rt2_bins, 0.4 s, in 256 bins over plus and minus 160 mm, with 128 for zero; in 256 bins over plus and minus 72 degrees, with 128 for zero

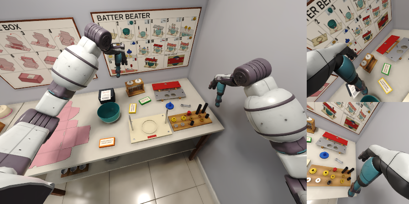R 636 -277 284, 0 0 -100, 100 0 0, 119, tips 21 -14 152, 30 130 154, 6 130 155. L 743 287 348, 0 0 -100, -100 0 0, 119, tips 21 13 152, 30 -130 154, 6 -130 154. Base. Camera 106 10 748, 68 8 -73, 12 -99 0

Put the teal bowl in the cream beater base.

0 128 128 128 128 128 128 0 128 128 128 128 128 128 128 128 128 128 128 128 128 128 128 0 128 128 128 128 128 128 128 128 128 128 132 129
